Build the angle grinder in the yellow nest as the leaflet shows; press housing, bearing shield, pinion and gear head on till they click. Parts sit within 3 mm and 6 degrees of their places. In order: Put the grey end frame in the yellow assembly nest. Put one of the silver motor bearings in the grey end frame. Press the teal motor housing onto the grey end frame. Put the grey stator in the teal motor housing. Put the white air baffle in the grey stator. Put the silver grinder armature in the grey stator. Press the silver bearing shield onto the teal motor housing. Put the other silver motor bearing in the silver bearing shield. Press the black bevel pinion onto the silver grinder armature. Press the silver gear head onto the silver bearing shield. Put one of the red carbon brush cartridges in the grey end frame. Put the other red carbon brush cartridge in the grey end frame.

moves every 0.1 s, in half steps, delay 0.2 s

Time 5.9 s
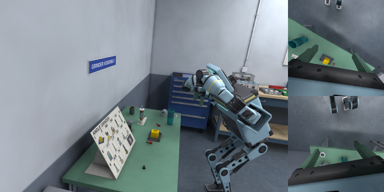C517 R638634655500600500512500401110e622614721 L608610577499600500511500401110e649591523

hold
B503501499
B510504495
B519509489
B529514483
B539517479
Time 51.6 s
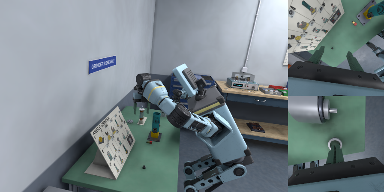C517 R593682690500600500521500598004e667634709 L502613516500600500595500530072e548593466

R501530496
R501526498
R500518500
R500508500
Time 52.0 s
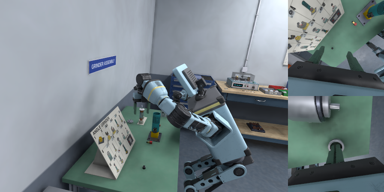C517 R593688689500600500521500598004e667634709 L502613516500600500595500530072e548593466

R500502500500500500514
hold
hold
hold
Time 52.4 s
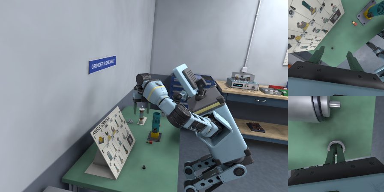C517 R593689689500600500521500598013e667634709 L502613516500600500595500530072e548593466

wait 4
R500480500
R497458495
R485444473
R470438447
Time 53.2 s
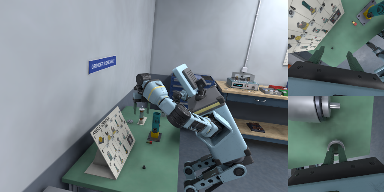C517 R593687689500600500521500598014e667634709 L502613516500600500595500530072e548593466

R456438422500500500500
R449440406
R445440398
R445442398e366438500
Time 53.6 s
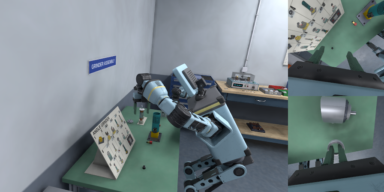C517 R584672674500600501521500598014e649627714 L502613516500600500595500530072e548593466

R445442398e370430489
R443440398e372428475
R443442396498500501500e376432459
R445442396e385432445
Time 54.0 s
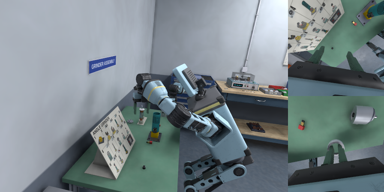C517 R574661655500600501521499598014e627617714 L502613516500600500595500530072e548593466

R446442399e395432433
R445442398
R445442398
R445442398
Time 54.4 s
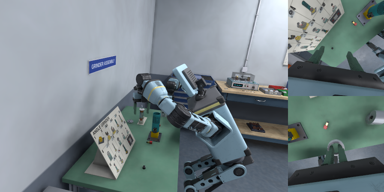C517 R561647630500600500521500598014e597599698 L502613516500600500595500530072e548593466

R445446396
R444452394e436458400
R442464391e441464395
R442474391e444478392
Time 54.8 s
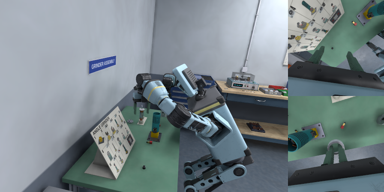C517 R549635608500600500521500598014e580589677 L502613516500600500595500530072e548593466

R443490396e450490394
R447504405e460500403
R460510430e472504427
R474508455e483506453
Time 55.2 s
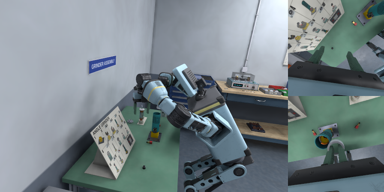C517 R538632588500600500521500598014e571586660 L502613516500600500595500530072e548593466

R487504481e492504479
R495502496e499502498
Re501498502
hold
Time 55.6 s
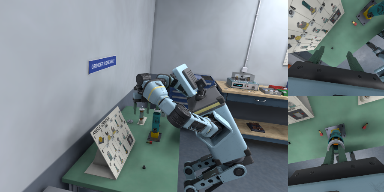C517 R533633579500600500521500598014e567586648 L502613516500600500595500530072e548593466

R500500500
R500502500
R500514500501500498500
R500526500
R501530498
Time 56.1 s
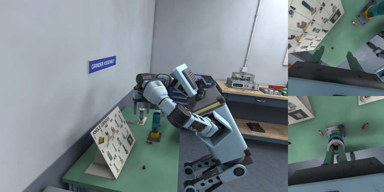C517 R533634579500600500521500598014e567587648 L502613516500600500595500530072e548593466

R502528501
R500534500
R500538500
R500534500
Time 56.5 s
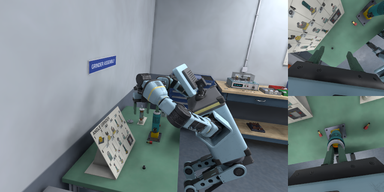C517 R533639579500600500521500598014e566589648 L502613516500600500595500530072e548593466

R500526500
R500522500
R500518500
R500510500
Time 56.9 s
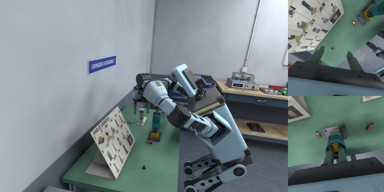C517 R534647579501600500521500598014e564592649 L502613516500600500595500530072e548593466

R500504500
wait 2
R500500500
R500498500500500500493
hold
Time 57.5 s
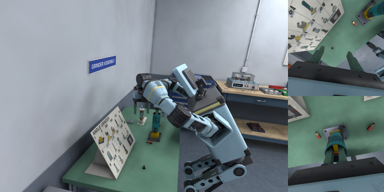C517 R534648579500600500521500598014e564593650 L502613516500600500595500530072e548593466

hold
hold
R500496500
R500480500
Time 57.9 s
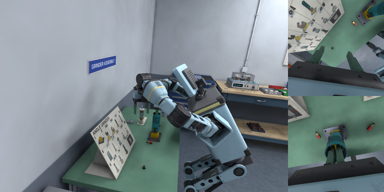C517 R534648579500600500521500598005e564593650 L502613516500600500595500530072e548593466

R500460500
R499436504
R495422511500502500521
R483432535500510500500
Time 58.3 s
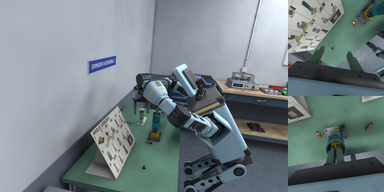C517 R533640579500600500521500598005e566590649 L502613516500600500595500530072e548593466

R472456560500516500500
R458484586500522500500
R449504602500526500500
R447518609500528500500e516514559
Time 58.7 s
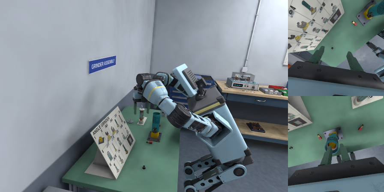C517 R529630588500600500529500596026e568586652 L502613516500600500595500530072e548593466

R446524611500528500500
R444528611500530500500
R447532608500528500500
R449530602500526500500
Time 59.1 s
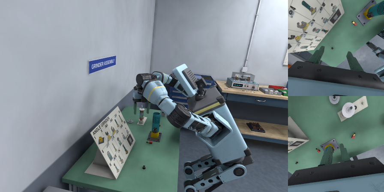C517 R516635615501600500551500586026e571591666 L502613516500600500595500530072e548593466

R454526591500524500500
R468518566502518501500
R479512542501512502500
R490506520
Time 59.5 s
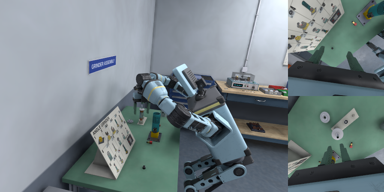C517 R506640634501600499565500576026e572596672 L502613516500600500595500530072e548593466

hold
hold
hold
R501516498
R500534500
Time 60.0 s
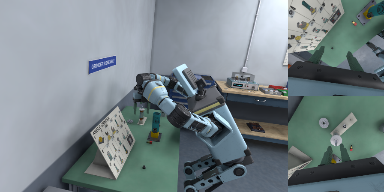C517 R505641636500600500567500574026e572597673 L502613516500600500595500530072e548593466

R499550502501500498500
R499552502
R501544498
R501528498
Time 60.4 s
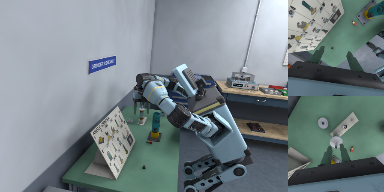C517 R505647636500600500567500574026e572600674 L502613516500600500595500530072e548593466

R500514500
hold
hold
R500500500500500500474
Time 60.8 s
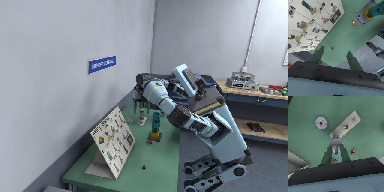C517 R505654636500600500567500574026e571603675 L502613516500600500595500530072e548593466

hold
hold
hold
hold
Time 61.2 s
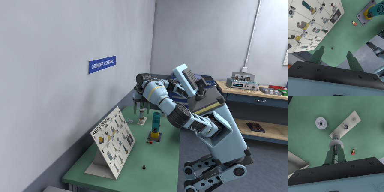C517 R505654636500600500567500574010e571603675 L502613516500600500595500530072e548593466

hold
R500480500
R501458498e507474492
R501424496
R505398489
R515388469
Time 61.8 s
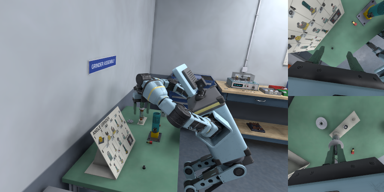C517 R505649636501600500567500574009e572598674 L501613516500600500595500530072e548593466

R526394447
R531398436
R534400433
R536402429
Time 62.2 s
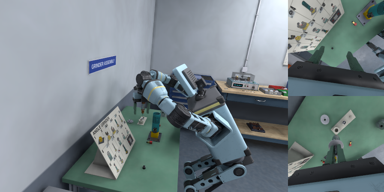C517 R508629630501600500567500574009e573591668 L502613516500600500595500530072e548593466

R536408427
R541418418
R545430411
R548454402
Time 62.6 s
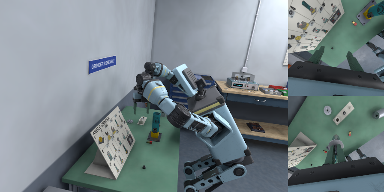C517 R515609615501600500567499574009e574581657 L502613516500600500595500530072e548593466

R551476396e510472447
R548496400e508480452
R545506411e506486460
R532510434e503494470
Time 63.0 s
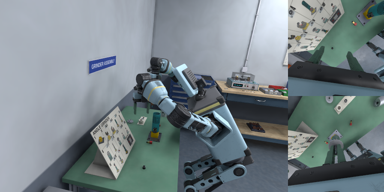C517 R525598595500600500567500574009e576574644 L502613516500600500595500530072e548593466

R521504458
R509500482
R504498495
hold
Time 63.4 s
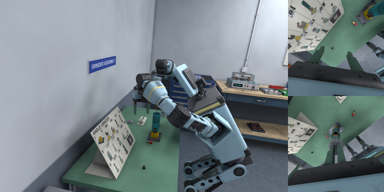C517 R533600580500600500567500574009e576572637 L502613516500600500595500530072e548593466

hold
R498510501
R496522501
R496530501
R500536500
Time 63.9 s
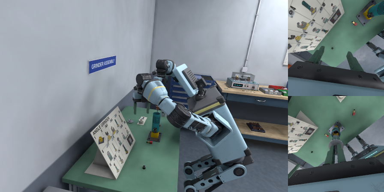C517 R533601579500600500567500574009e576572637 L502613516500600500595500530072e548593466

R500548500
R500558500
R500564500
R500564500
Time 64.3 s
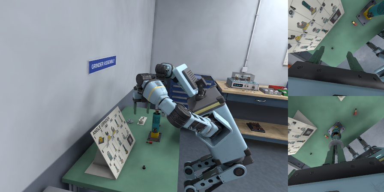C517 R533610579500600500567500574009e574575641 L502613516500600500595500530072e548593466

R500564500
R500564500e477538516
R499564502e475542515
R500560500
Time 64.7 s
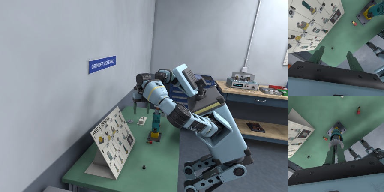C517 R533625579500600500567500574009e571580645 L502613516500600500595500530072e548593466

R500548500
R500532500
R500522500
R498518499
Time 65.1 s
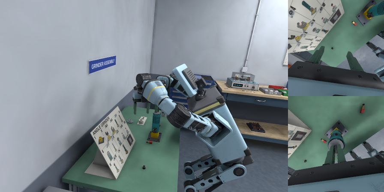C517 R533639579500600500567500574009e566588648 L502613516500600500595500530072e548593466

R500510500
hold
hold
hold
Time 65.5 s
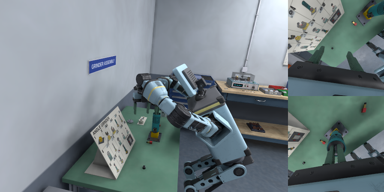C517 R533642579501600500567499574009e566589648 L502613516500600500595500530072e548593466

R498498499
R498500499500500500515
R500500500500500500511
hold
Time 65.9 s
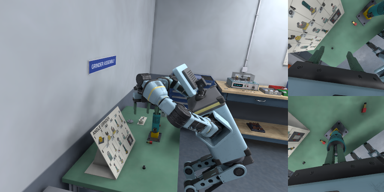C517 R533642579501600500567499574013e566589648 L502613516500600500595500530072e548593466

hold
R500496500
R500478500
R500458500
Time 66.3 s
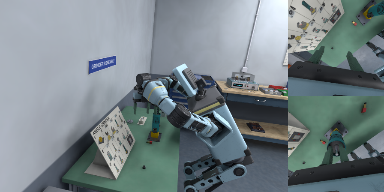C517 R533642579501600500567499574020e566589648 L502613516500600500595500530072e548593466

R499442502
R494438507500500500526
R481466522
R466506538
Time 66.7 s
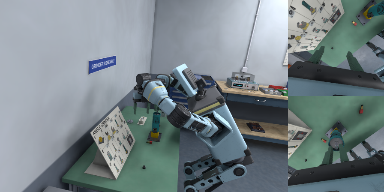C517 R533632579501600500567500574020e567586648 L502613516500600500595500530072e548593466

R448542558
R435560571
R429570579
R428572583501500502500
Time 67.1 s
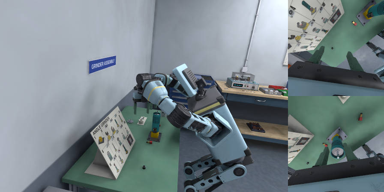C517 R522637591501600500567499574046e566590653 L502613516500600500595500530072e548593466

R428572583
R428572583
R428572583
R426572582
